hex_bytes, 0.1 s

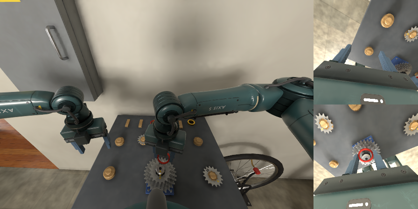R 24 361 202, 0 100 0, 96 0 -29, 43. L -227 364 238, 1 100 0, 97 -1 22, 83. Base. Head 0 35. Camera 481, 0 58 81, 100 0 0

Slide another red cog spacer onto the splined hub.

79E7F4825800800800BC18008008008008008003FF800800800800800
